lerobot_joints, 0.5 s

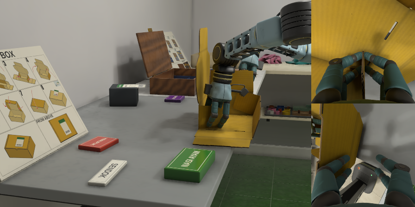R joints 35 46 -28 96 -100 85 -77, 516 -205 889, 15 53 -84, 29 -83 -47, 58, tips 18 -37 131, 19 37 131, -19 37 131, -19 -37 131. L joints 88 16 -108 68 -94 69 171, 574 92 817, 15 6 -99, -44 90 -1, 0, tips 18 7 127, 19 -6 127, -19 -5 126, -19 9 127. Torso joints 658. Base. Camera 372 1392 1139, 28 -94 -19, -96 -29 -1
{"right_j1.pos": 35.4, "right_j2.pos": 45.8, "right_j3.pos": -28.0, "right_j4.pos": 96.4, "right_j5.pos": -99.9, "right_j6.pos": 84.6, "right_j7.pos": -76.6, "right_grip.pos": 52, "right_thumb_x.pos": 18.2, "right_thumb_y.pos": -37.2, "right_thumb_z.pos": 130.8, "right_index_x.pos": 18.6, "right_index_y.pos": 36.7, "right_index_z.pos": 131.3, "right_middle_x.pos": -18.6, "right_middle_y.pos": 36.8, "right_middle_z.pos": 131.1, "right_ring_x.pos": -18.6, "right_ring_y.pos": -36.7, "right_ring_z.pos": 131.1, "left_j1.pos": 87.6, "left_j2.pos": 16.4, "left_j3.pos": -108.2, "left_j4.pos": 68.0, "left_j5.pos": -94.1, "left_j6.pos": 69.2, "left_j7.pos": 170.5, "left_grip.pos": 0, "left_thumb_x.pos": 18.4, "left_thumb_y.pos": 6.9, "left_thumb_z.pos": 126.5, "left_index_x.pos": 18.6, "left_index_y.pos": -6.5, "left_index_z.pos": 126.6, "left_middle_x.pos": -18.6, "left_middle_y.pos": -4.8, "left_middle_z.pos": 126.3, "left_ring_x.pos": -18.6, "left_ring_y.pos": 8.8, "left_ring_z.pos": 127.0, "t1.pos": 658.2, "forward.pos": 0.0, "left.pos": 0.0, "turn_left.pos": 0.0}

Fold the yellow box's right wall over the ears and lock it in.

{"right_j1.pos": 33.7, "right_j2.pos": 45.1, "right_j3.pos": -27.8, "right_j4.pos": 101.1, "right_j5.pos": -102.2, "right_j6.pos": 83.5, "right_j7.pos": -54.2, "right_grip.pos": 79, "right_thumb_x.pos": 18.2, "right_thumb_y.pos": -56.7, "right_thumb_z.pos": 130.2, "right_index_x.pos": 18.6, "right_index_y.pos": 48.7, "right_index_z.pos": 131.3, "right_middle_x.pos": -18.6, "right_middle_y.pos": 48.8, "right_middle_z.pos": 131.1, "right_ring_x.pos": -18.6, "right_ring_y.pos": -48.7, "right_ring_z.pos": 131.1, "left_j1.pos": 85.8, "left_j2.pos": 15.4, "left_j3.pos": -108.9, "left_j4.pos": 66.0, "left_j5.pos": -94.7, "left_j6.pos": 67.8, "left_j7.pos": 170.1, "left_grip.pos": 0, "left_thumb_x.pos": 19.1, "left_thumb_y.pos": -1.1, "left_thumb_z.pos": 124.0, "left_index_x.pos": 18.6, "left_index_y.pos": 7.7, "left_index_z.pos": 119.7, "left_middle_x.pos": -18.6, "left_middle_y.pos": 8.8, "left_middle_z.pos": 119.2, "left_ring_x.pos": -18.6, "left_ring_y.pos": -4.6, "left_ring_z.pos": 120.4, "t1.pos": 656.9, "forward.pos": 0.1, "left.pos": 0.0, "turn_left.pos": 0.0}
